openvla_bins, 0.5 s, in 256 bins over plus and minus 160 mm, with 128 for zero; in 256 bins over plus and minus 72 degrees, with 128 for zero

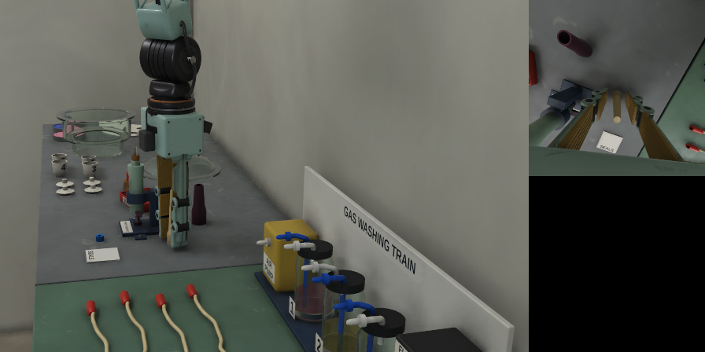R -180 107 1401, -2 96 28, 51 25 -83, 46. Camera 526, 2 -96 -28

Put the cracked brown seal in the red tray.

129 78 113 129 128 127 66
